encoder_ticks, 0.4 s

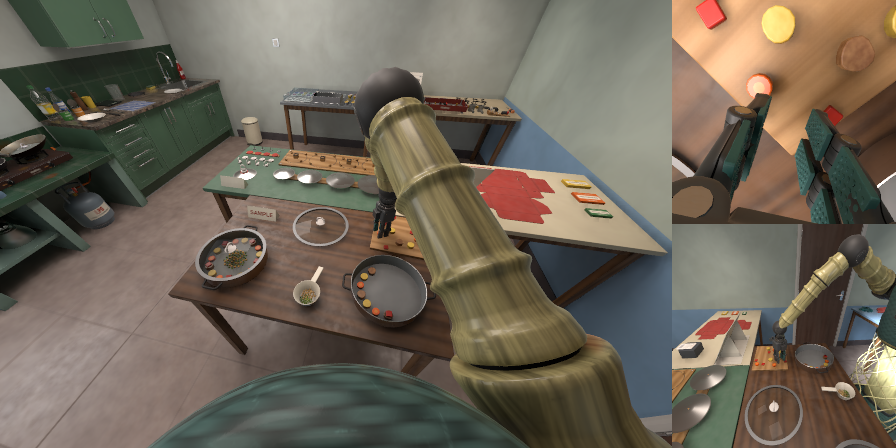R joints 115 -14 -18 86 40 -36 46, 832 -238 81, 1 1 -100, -97 -25 -2, 35. Torso joints 749. Camera 133 -4 802, 72 -3 -69, -4 -100 0
3356,1894,1841,3028,2507,1635,2570,35,749

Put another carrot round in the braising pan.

3309,1894,1801,2935,2487,1572,2635,35,749
